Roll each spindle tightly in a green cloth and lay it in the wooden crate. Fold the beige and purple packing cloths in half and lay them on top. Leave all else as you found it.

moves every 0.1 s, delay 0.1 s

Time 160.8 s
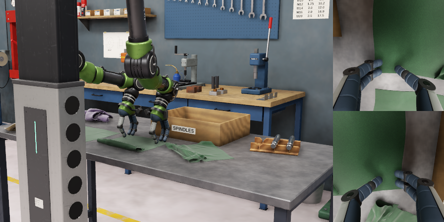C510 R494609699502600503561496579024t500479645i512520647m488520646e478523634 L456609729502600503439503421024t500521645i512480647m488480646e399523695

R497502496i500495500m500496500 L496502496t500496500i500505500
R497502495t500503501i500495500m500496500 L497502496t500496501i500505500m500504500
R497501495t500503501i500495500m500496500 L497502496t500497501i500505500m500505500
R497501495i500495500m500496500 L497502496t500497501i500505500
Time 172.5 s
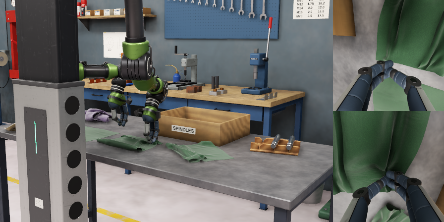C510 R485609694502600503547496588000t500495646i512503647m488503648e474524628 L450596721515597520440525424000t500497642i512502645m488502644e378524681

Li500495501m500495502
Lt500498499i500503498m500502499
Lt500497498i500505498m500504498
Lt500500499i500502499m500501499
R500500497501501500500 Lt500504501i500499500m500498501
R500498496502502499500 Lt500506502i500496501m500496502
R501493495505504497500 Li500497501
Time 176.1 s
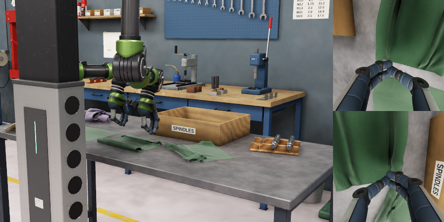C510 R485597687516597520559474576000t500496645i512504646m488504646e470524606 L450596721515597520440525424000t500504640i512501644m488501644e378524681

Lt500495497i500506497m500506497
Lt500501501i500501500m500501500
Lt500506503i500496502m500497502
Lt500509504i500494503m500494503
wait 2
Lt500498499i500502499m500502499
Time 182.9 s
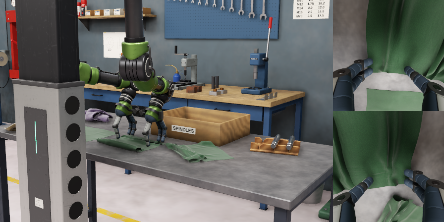C510 R489608689502600502562497579067t500457646i512542647m488542647e474524623 L454608723502600502439503421068t500543645i512458647m488459646e395524691

hold
R499501499 Lt500500501
Rt500499500
hold
hold
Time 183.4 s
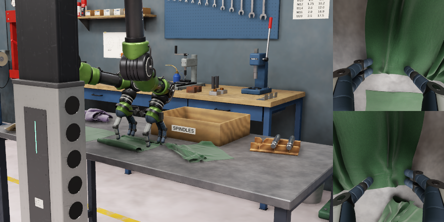C510 R489609689501600501561499579067t500458646i512542647m488542647e474524625 L453609723501600501439501421067t500543646i512458647m488459646e395523692

R498501498t500508500i500492500m500492500 L499501499t500492500i500508500m500508500
R497501497t500512500i500488500m500488500 L498501498t500488500i500512500m500512500
R497501496i500488500m500488500 L497501497t500488500i500512500m500512500
R497501496t500512500i500488500m500488500 L497501496t500488500i500512500m500512500
R497501496t500512500i500487500m500488500 L497501496t500488500i500512500m500512500
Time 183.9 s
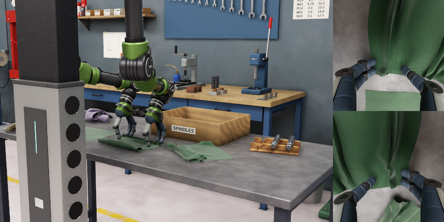C510 R488609688501600501561499579050t500465646i512533647m488532647e474524624 L453609722501600501439501421049t500534646i512467647m488468647e395524692

R497501496501500500500t500513500i500487500m500488500 L497501496t500488500i500513500m500512500
R497501496t500513500i500487500m500488500 L497501496t500488500i500513500m500512500
R497502496t500512500i500494500m500494500 L497501496t500493500i500504500m500504500
R497502497t500506500i500494500m500494500 L496502496t500487496i500510497m500509497
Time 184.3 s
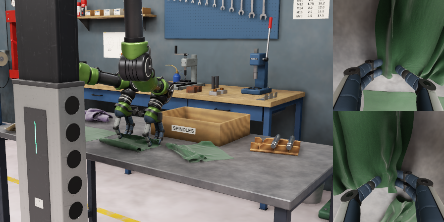C510 R487609687501600501561499579024t500477646i512519647m488519647e474524623 L452609721501600501439501421023t500522646i512481647m488481647e394524691

R497502497501500499500t500502499i500498499m500499499 L496502497501500499500t500477489i500518492m500518493
R498502497t500512494i500489496m500490496 L497501497t500471484i500524489m500524489
R497501496t500522489i500482492m500482492 L497499496i500519491
R497501495t500527485i500478490m500478490 L497499496501500500500t500485492i500514494m500514494
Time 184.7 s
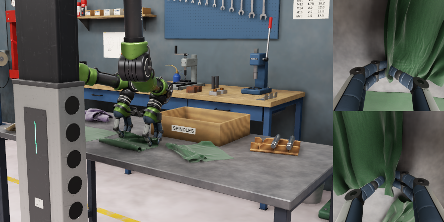C510 R487609686501600501561498579011t500485645i512513646m488514646e473524621 L451610720502600501439502421000t500505639i512494642m488493643e393524690

R496499495t500518490i500485493m500485493 L496499495t500487494i500512495m500513495
R497499495t500513493i500489495m500489495 L496500495t500488495i500511496m500512496
R497499496t500511496i500491497m500491497 L497500495t500489495i500510496m500511496
R497500496t500508497i500493498m500493498 L497500496t500492497i500508497m500509497
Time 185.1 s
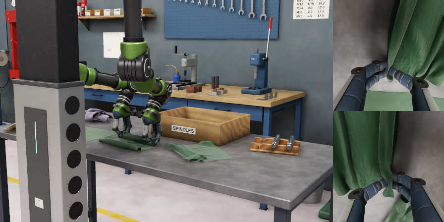C510 R486609685502600502561498579000t500494640i512505643m488506643e473525620 L451609719501600502439503421000t500505640i512494643m488494644e391524689

R497500496t500507497i500494498m500494498 L497499497t500495498i500505498m500506498
R497500496t500505499i500496499m500495499 L497499497t500498500i500502499m500503499
R497500496501500499500t500502500i500498500m500498500 L497499496t500501501i500501500m500501500
R497500496t500499501i500500501m500500501 L497500496501500499500t500503502i500499501m500500501
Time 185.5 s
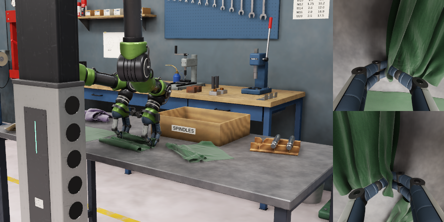C510 R485609684502600502561498579000t500494641i512505644m488506644e472525619 L450609718502600502439503421000t500505641i512494644m488494644e390524688

Rt500498501 Lt500503502i500499501m500499501
R498499498t500498502i500501501m500501501 L498500498t500503502i500498501m500499501
Rt500497502 L499500499500500500500t500503502
Ri500502501 Lm500498501
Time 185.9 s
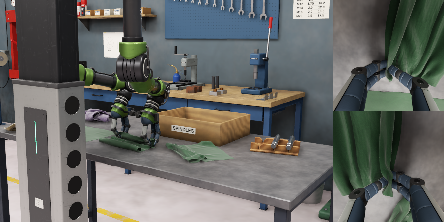C510 R485609683502600503561496579000t500492643i512506645m488507645e472525617 L449609717502600503439504421000t500508643i512493645m488493645e389524687

Li500499501
Rm500501501 Lt500502501
Rt500498501
hold
Rt500502499i500498499m500498499 Lt500498499i500502499m500502499
Rt500509496i500493497m500493497 Lt500492496i500507497m500507497
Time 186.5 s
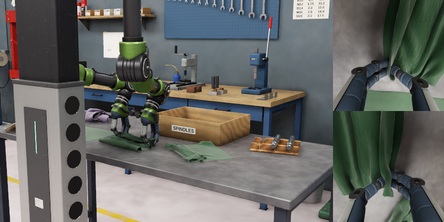C510 R484609683502600503561496579000t500491644i512507646m488508646e472524617 L449609717502600503439503421000t500509644i512492646m488492646e389524688

Rt500515492i500488494m500488494 Lt500486493i500512495m500512495
Rt500514493i500488495m500488495 Lt500486493i500511495m500511495
hold
hold
hold
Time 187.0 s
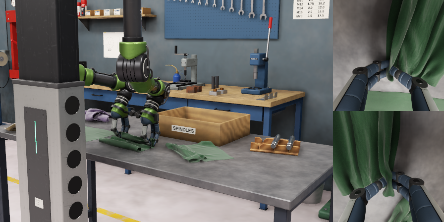C510 R484609683502600503561496579000t500494643i512505645m488506645e472525617 L449609717502600503439503421000t500506643i512495645m488494645e389524688

Rt500514493
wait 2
R499492499504500497500 L497492497505500496500
R498484498509500493500 L495483494509500493500
R496475495513500490500 L492474491513500490500
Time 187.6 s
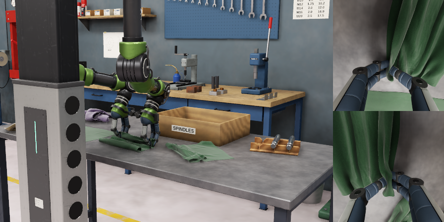C510 R484609683503600503561496579000t500493643i512505645m488506645e472525616 L449609717503600504439504421000t500506643i512495645m488494645e388524687

R493469491515500488500 L491468488515500488500
R490466487515500488500 L488465486515500488500
R487465484514500489500 L487464484514500489500
R485467481513500490500 L484466481513500490500
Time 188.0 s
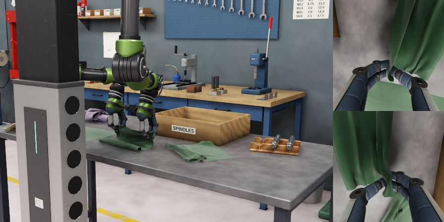C510 R483600682515597518560477577000t500493643i512505645m488506645e469523602 L447600714514597519440524423000t500506643i512495645m488494645e374524679

R483471479511500492500 L483470478511500491500
R487480483508500495500 L486480483
L492489490
R498496496502500499500 L497496497501500499500
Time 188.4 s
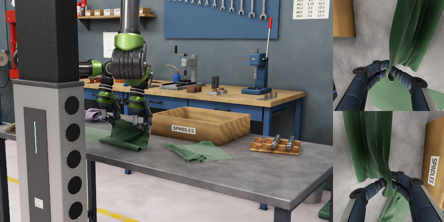C510 R478590676524592531557461573000t500493643i512505645m488506645e471519586 L442590708524592531443539428000t500506643i512495645m488494645e358520676

R500499500
hold
hold
hold
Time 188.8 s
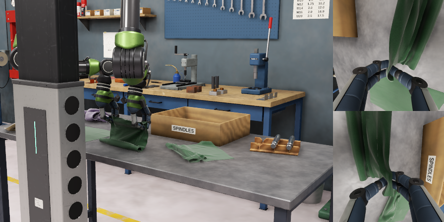C510 R478589675525591532556459572000t500493643i512505645m488506645e471518584 L441589708525591532444541428000t500506643i512495645m488494645e356520675

R495492493 L495495494
R489484487 L491490487
R483481478 L484487479
R478483473 L480487474
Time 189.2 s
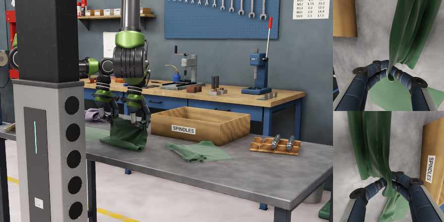C510 R477587673525591532556459572000t500493643i512505645m488506645e472518583 L440588706525591532444541428000t500506643i512495645m488494645e355519675

R476488469498500501500 L476490471499500501500
R475493468497500502500 L476494470497500502500
R477499470495500504500 L477500471495500504500
R478505472494500505500 L479505474493500505500
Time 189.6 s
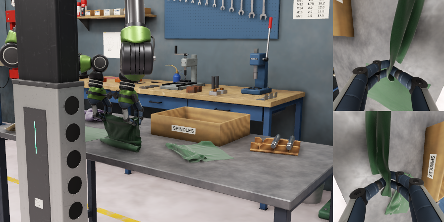C510 R470583666525592531556460572000t500493643i512505645m488506645e479514575 L434584699524592532444540428000t500506643i512495645m488494645e346516678

R480511475493500506500 L481510476493500506500
R481515476492500506500 L482514478492500506500
R483519479492500507500 L484517480492500506500
R485521481491500507500 L485520482491500507500
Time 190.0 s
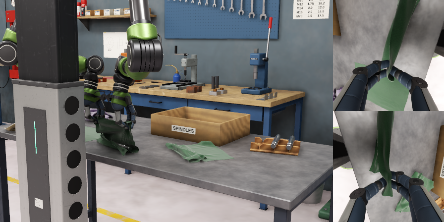C510 R462586655519595524559469575000t500493643i512505645m488506645e484512573 L427587689519595525441531425000t500506643i512495645m488494645e342515681

R488523485491500507500 L487521484491500507500
R490525488491500507500 L489523486491500507500
R492526491492500507500 L491524490491500506500
R494526493492500506500 L493524493492500506500
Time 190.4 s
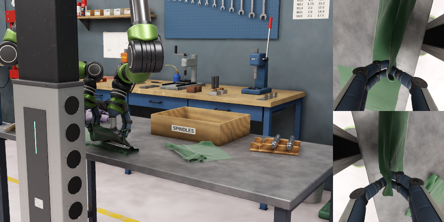C510 R458593650512598515560481577000t500493643i512505645m488506645e484513575 L422593683511598515440519423000t500506643i512495645m488494645e343515681

R496525496494500505500 L496524495494500504500
R498523498495500504500 L497523497496500504500
R499521499 L499521499497500502500
R500517501498500502500 L500517501498500502500m500511495
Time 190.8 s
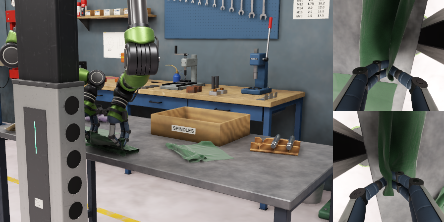C510 R456601648506600507561491578000t500493643i512505645m488506645e481515578 L420601681506600508439510422000t500506643i512495645m488494645e347517680

R500512501 L500511501
hold
R500502500
hold
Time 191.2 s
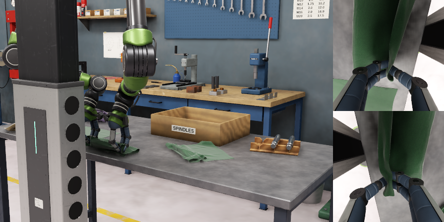C510 R456606648504600505561493579000t500493643i512505645m488506645e479516581 L420606681504600506439507421000t500506643i512495645m488494645e349518679

hold
R499493498501500499500 L499493499500500499500
R498486497 L499486498501500498500
R500478499503500497500 L501478500503501497500
R503474502505501496500 L503474503505501497500
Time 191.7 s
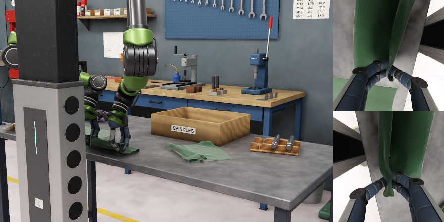C510 R456604648505600506561492579000t500493643i512505645m488506645e480516580 L420604681505600506439508421000t500506643i512495645m488494645e348517679

R506472506507501495500 L506471507507501495500
R508472509508501494500 L509471510508501494500
R510473512508501494500 L511472513508501493500
R513475515508501493500 L513474516508501494500
